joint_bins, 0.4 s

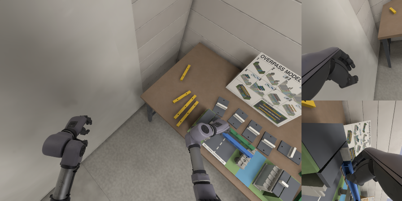R joints -10 -1 82 -66 -71 50, 336 -416 124, -35 -61 -72, 77 -62 16, 7, tips 15 35 124, 21 55 125, 5 60 125, -12 43 56, -28 40 51. L joints -25 20 128 10 -64 13, 350 329 206, 0 0 -100, -100 0 0, 24, tips 15 -27 124, 22 -66 125, 5 -66 125, -11 -40 66, -27 -38 59. Torso joints 698. Base. Head 0 69. Camera 216 0 935, 36 0 -93, 0 -100 0

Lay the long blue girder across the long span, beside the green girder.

131 128 115 125 132 138 0 127 128 128 128 129 129 128 128 128 128 128 128 128 128 128 128 128 128 128 128 128 64 128 128 128 128 128 128 128 128 128 128 128 128 128 128 128 128 128 128 128 128 128
